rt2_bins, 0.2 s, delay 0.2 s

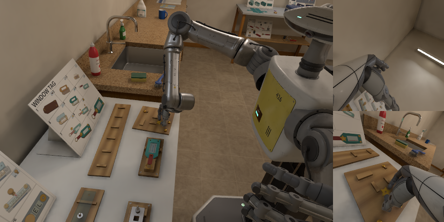R 498 -277 12, 24 8 -97, 33 -94 1, 8, tips 17 33 122, 18 68 123, 7 47 80, -11 44 72. L 341 428 491, 80 -60 4, -55 -75 -37, 104, tips 9 10 133, 25 -112 135, 7 -113 135, -11 -113 131. Base. Camera 508 642 765, -3 -80 -59, -100 -1 6

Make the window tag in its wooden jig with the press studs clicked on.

0 128 128 128 128 128 128 255 128 128 127 128 129 127 128 128 128 128 128 128 128 128 128 128 128 128 0 128 128 128 128 128 128 128 128 128 128 128 128 128 128 128
